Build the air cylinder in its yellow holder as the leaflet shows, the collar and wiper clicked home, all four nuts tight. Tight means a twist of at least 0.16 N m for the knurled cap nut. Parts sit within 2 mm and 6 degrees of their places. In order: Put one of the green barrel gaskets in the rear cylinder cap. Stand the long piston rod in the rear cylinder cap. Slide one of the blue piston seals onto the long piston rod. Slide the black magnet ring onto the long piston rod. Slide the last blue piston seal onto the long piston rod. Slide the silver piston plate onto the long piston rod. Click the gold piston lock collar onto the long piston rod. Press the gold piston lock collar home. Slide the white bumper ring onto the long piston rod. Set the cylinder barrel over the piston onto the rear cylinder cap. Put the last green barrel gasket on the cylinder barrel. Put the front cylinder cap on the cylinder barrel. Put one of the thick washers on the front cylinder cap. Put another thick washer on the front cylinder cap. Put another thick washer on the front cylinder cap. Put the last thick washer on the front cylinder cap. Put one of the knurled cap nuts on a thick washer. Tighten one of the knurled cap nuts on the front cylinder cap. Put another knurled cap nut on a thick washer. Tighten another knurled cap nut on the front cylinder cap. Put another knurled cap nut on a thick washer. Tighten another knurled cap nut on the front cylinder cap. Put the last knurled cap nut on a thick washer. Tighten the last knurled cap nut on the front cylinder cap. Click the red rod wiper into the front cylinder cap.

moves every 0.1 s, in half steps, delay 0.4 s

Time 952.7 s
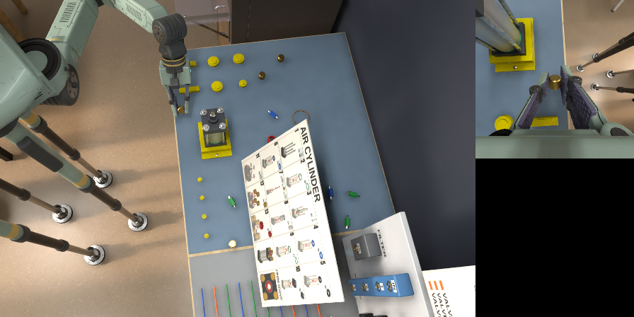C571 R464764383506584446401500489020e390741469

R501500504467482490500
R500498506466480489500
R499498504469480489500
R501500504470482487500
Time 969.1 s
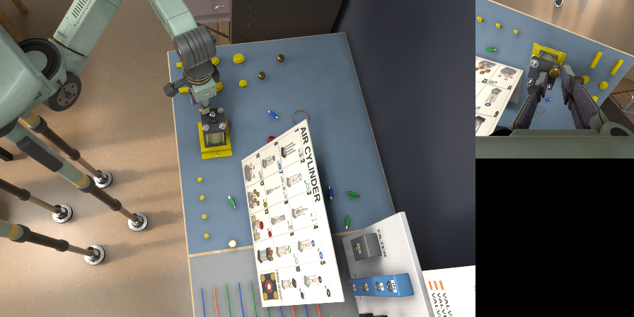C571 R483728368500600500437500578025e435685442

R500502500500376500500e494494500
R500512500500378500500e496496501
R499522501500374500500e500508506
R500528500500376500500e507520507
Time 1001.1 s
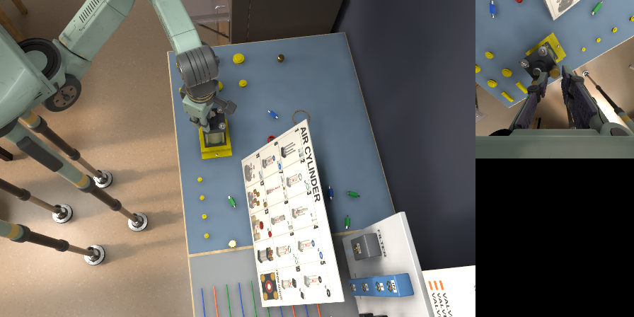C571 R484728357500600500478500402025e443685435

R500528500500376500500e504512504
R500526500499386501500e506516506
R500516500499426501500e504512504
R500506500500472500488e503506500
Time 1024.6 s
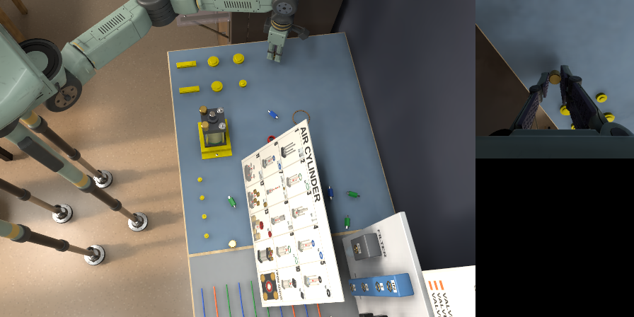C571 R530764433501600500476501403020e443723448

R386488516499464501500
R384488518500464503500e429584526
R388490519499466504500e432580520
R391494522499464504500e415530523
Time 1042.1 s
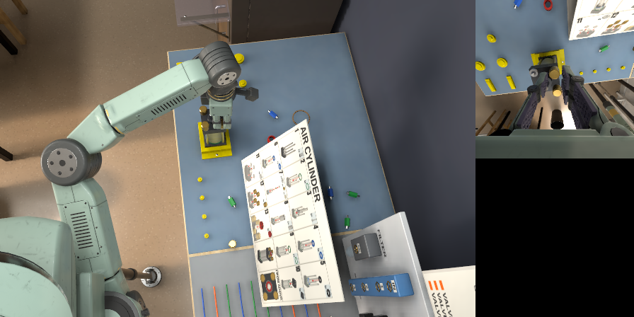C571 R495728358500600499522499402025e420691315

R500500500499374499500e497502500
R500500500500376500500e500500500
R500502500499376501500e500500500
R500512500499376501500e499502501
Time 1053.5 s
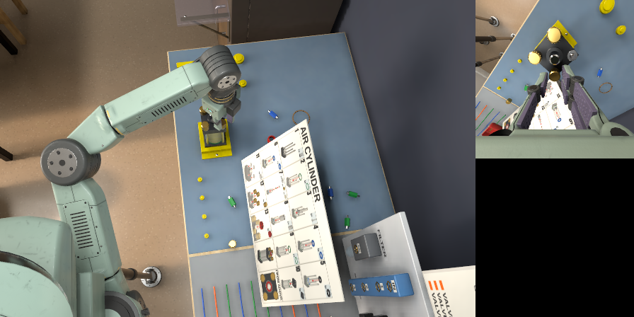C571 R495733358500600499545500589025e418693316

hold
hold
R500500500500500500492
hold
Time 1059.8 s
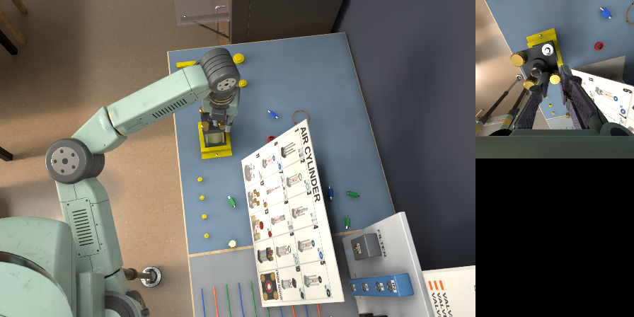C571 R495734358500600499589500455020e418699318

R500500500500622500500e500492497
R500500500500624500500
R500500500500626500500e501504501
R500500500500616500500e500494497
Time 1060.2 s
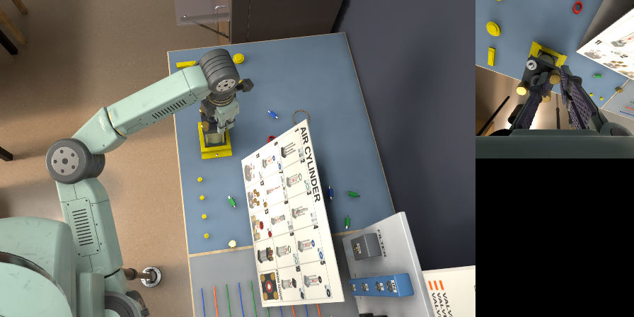C571 R495735358500600500531500405020e418698318

R499500499500574500500
R499500499500528500500
hold
hold
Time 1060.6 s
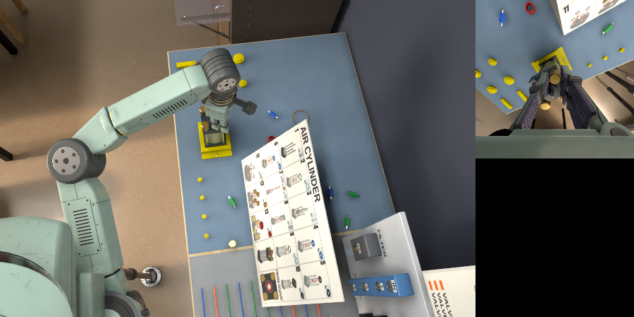C571 R495735358500600500438500421020e418698318

R500500500500500500514
R500500500500500500506
hold
hold
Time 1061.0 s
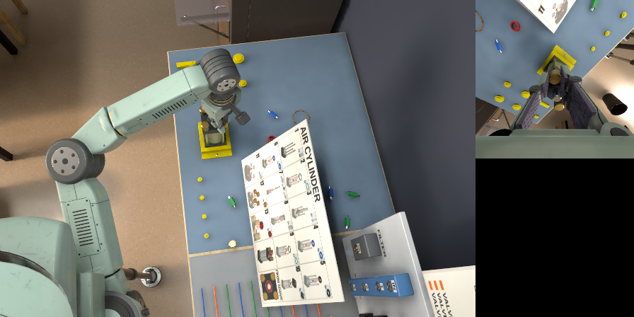C571 R495735358500600500429500430019e418698318

hold
hold
R500474500
R500452494500496500510
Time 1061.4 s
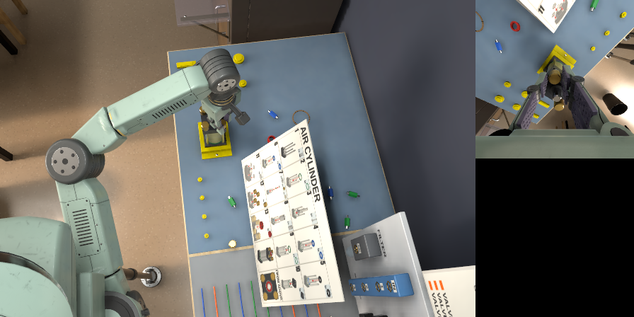C571 R495735358500600500429500430026e418698318

R503462466500476500500
R505494438500454500500
R508522415499436501500
R509538402499424501500
R509544397499422501500e472502492
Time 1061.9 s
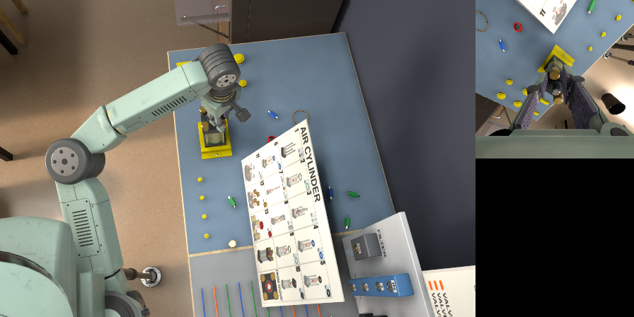C571 R496728355500600500434500425031e419694316

R509546394499422499500e475506494
R509548394499420499500e480498492
R509548394497420500500e492508500
R511548392497420500500e499506501
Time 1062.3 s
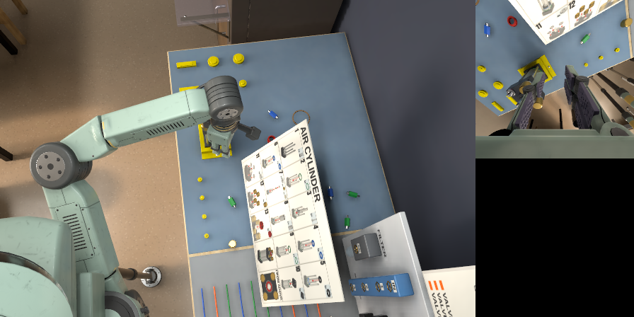C571 R498736333500600500485500401036e412692314

R512546394497420500500e507510507
R509546394497420500500e514508508
R509546394499422499500e526522517
R509546400500424500500e531508514
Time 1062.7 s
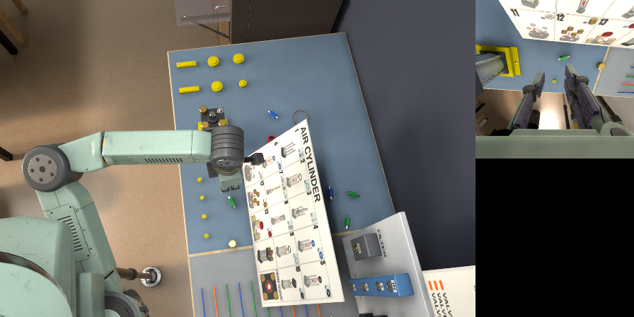C571 R500744314500600500534500406036e410693313

R511544407497430500500e537506514
R507540433497450500500e531518517
R504536462497470500500e521524515
R501524484e510514507
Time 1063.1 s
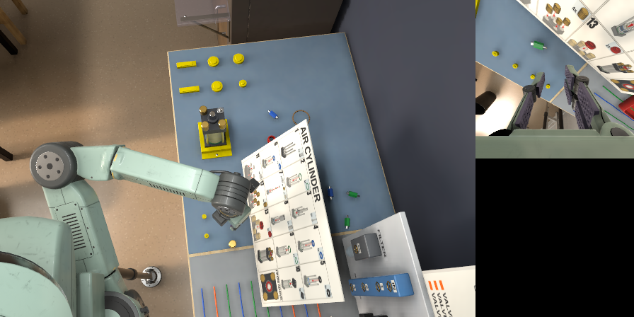C571 R502755290500600501583500445036e415694315

R500508494e501504501
R499500499500500500500e499502501
hold
hold
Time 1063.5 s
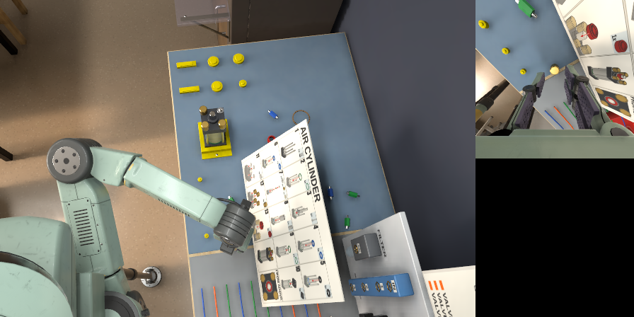C571 R503761283500600499592500462036e420697318

R501522501
R500542503
R499550501
R499542501501500499475
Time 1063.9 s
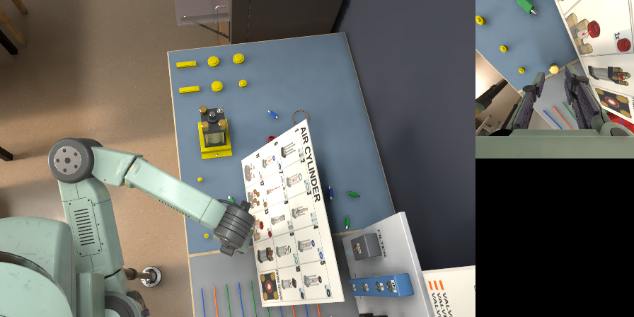C571 R503761282500600499592500462036e420697318

R500526500
R500510500
hold
hold
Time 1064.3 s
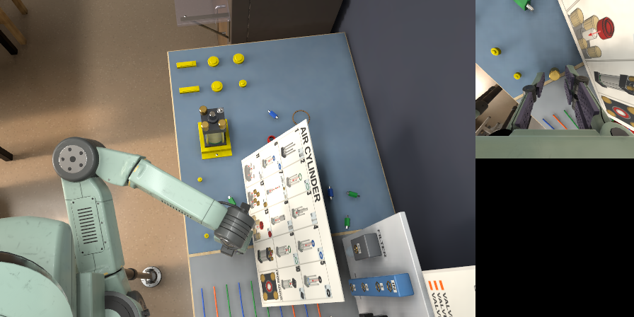C571 R503770283500600500592500462035e420701319

R500500500
hold
hold
R500488500
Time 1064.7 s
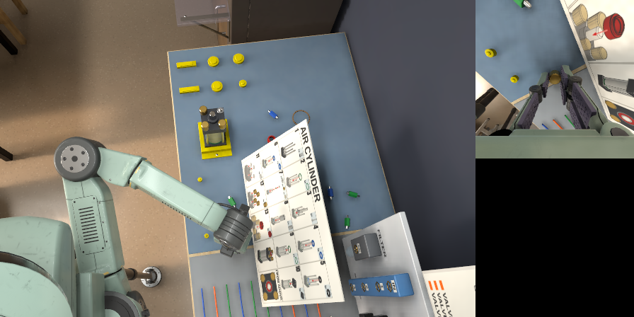C571 R503772283500600500592500462020e420701319

R500474503500496500500
R502454524500482500500
R503440548499464501500
R505434569499448501500
R506436582500438500500e480488489
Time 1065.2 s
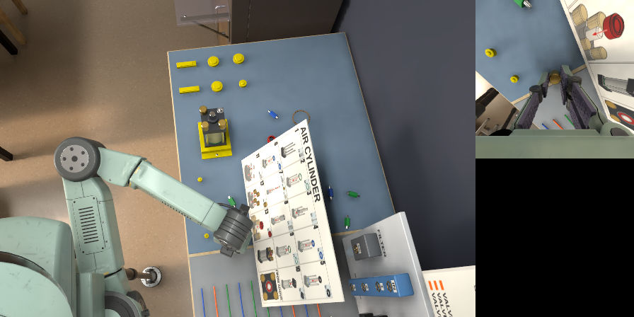C571 R503769283500600500593500462020e420700319

R507436586500434500500e486504497
R506438588500434500500e494490494
R506438588501434501500e500470489
R506438588501434501500e507478493
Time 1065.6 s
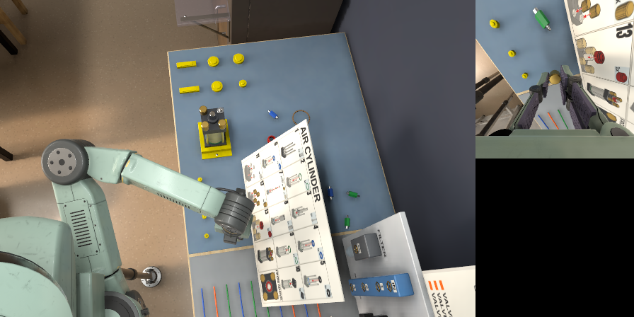C571 R503758294500600500600500490020e415695316

R506440590501432501500e511492500
R503444590501432501500e516492501
R499446592503432500500e520498506
R496448595503430500500e518496504
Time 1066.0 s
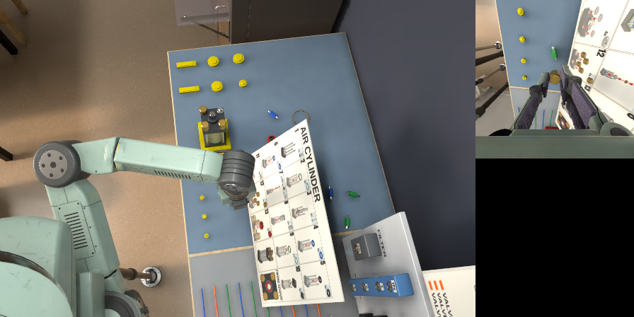C571 R504745312500600499593500537020e415692314

R492456599501428501500e521490501
R485466600501430501500e521490501
R476478601501432501500e516494501
R469488602503432500500e514504506
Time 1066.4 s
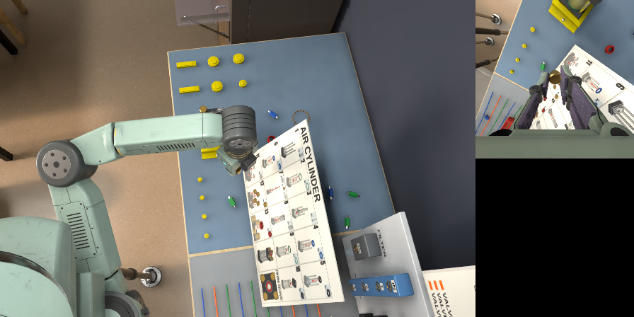C571 R505732331500600499563500577020e419692315

R465496598503434500500e513510507
R466502591501440501500e516504504
R475512565501460501500e511494500
R485518538503476500500e501496499
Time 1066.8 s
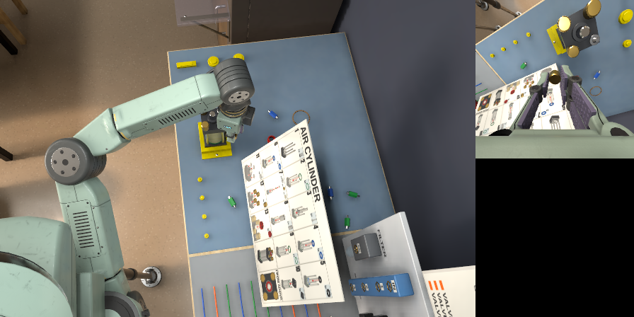C571 R501726352500600499518501598020e423690316

R494516517e496500499
hold
R500500500500500500500
hold
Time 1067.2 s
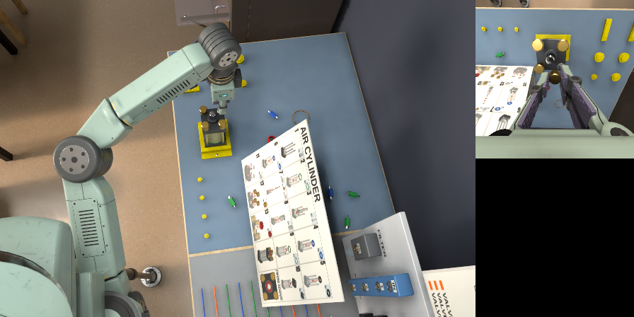C571 R494727369500600499480501598020e425691317

R500500500
R500502500
R499506499
R499514499
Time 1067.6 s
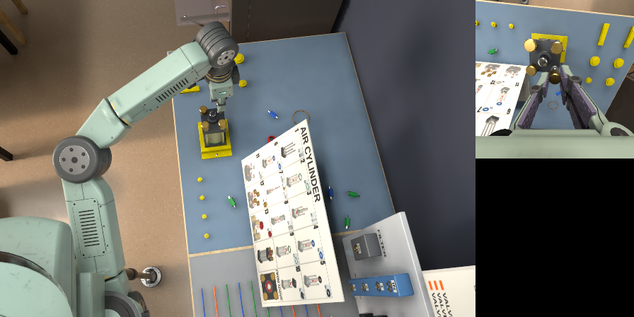C571 R494728370500600500478500598020e425691317

R500520500
R500522500
R500520500
R499514499
hold
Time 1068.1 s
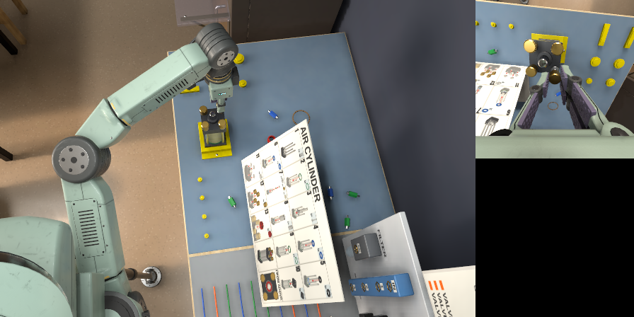C571 R494731369500600500478500598020e424692317

hold
R501502501500550500500
R503502500500600500500
R503502500500622500500
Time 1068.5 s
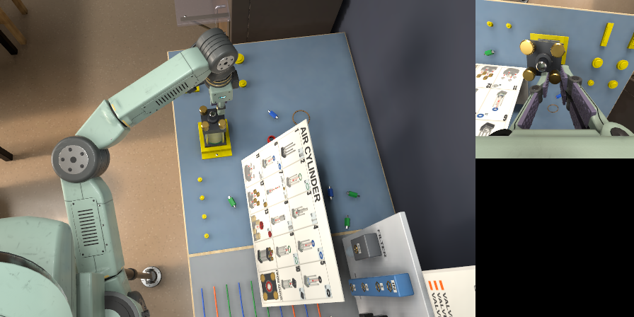C571 R494733369500600500478500598020e423693317

R501502499500624500500
R501502499500626500500
R501502499500626500500
R501500499499626499500
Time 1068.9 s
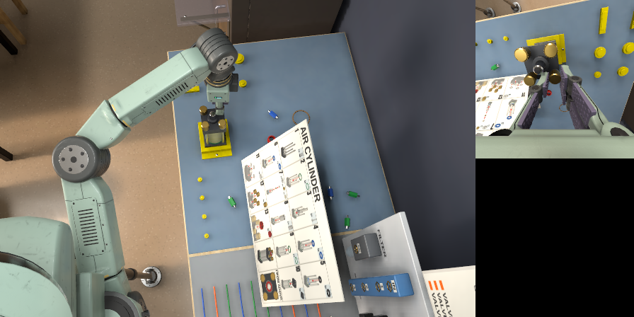C571 R494733369500600500523500597019e423695318

R501500499499628499500e500502500
R501500499500628500500
R500500497500616500500
R500500497500576500500
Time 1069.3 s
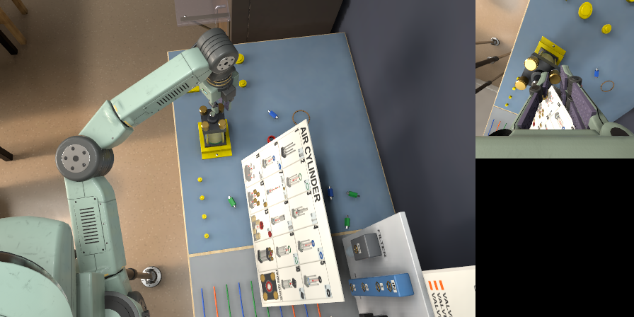C571 R494733370500600500594500533019e424698319

R500500497499530499515
R500500497499506499505
R500500500500500500500
hold
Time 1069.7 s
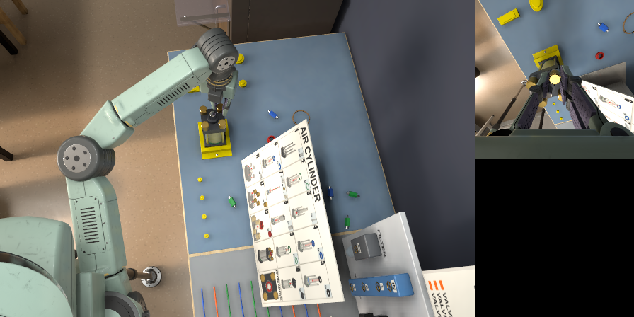C571 R494733370500600500592500462019e424699319

R500498500500492500500
R500480500500450500500
R500462500500406500500
R501468499499380501500
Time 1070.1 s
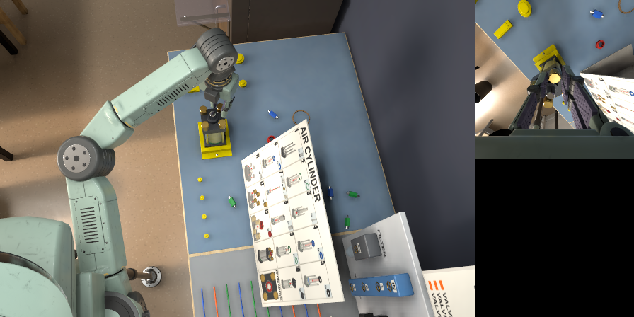C571 R494733369500600500590500456025e424699319

R500488500499376501500
R500500500500376500500
R499500501500374500500
R500500500500376500500e501486496
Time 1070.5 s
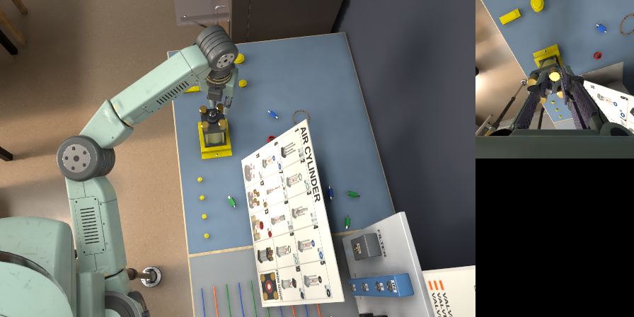C571 R494728369500600500600500500025e425694318

R500500500500376500500e500498500
R500500500500374500500
R500504500500384500500e499502501
R500522500500426500500
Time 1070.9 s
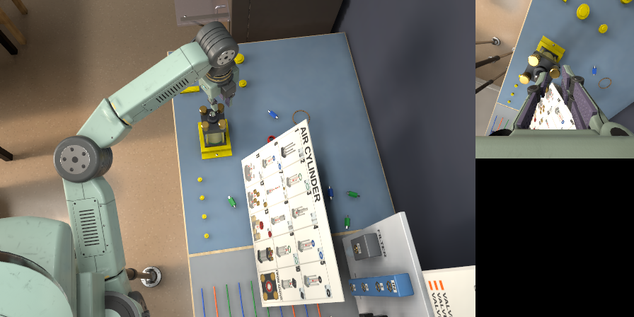C571 R494728369500600500554500584025e425691317

R501538499500472500500
R500532500
R500512500500500500488
R500500500500504500500
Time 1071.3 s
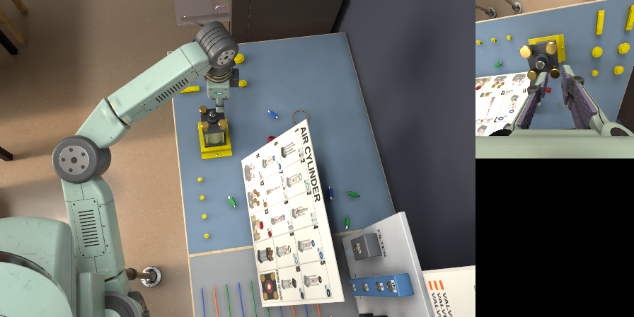C571 R494729369500600500484500599025e424691317

R500498500500508500500
hold
hold
R500498500500500500493
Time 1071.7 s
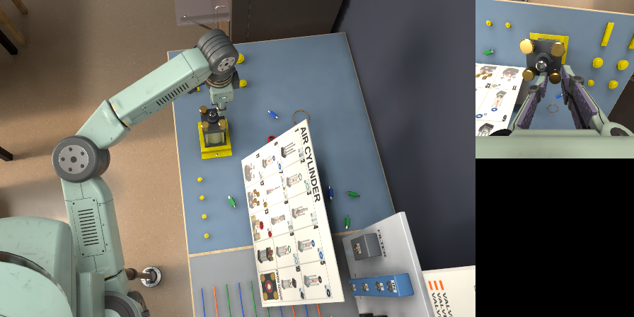C571 R494734369500600500478500598021e423693317

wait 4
R500496500500550500500
R500496500500600500500
R500496500500620500500
R500496500500622500500
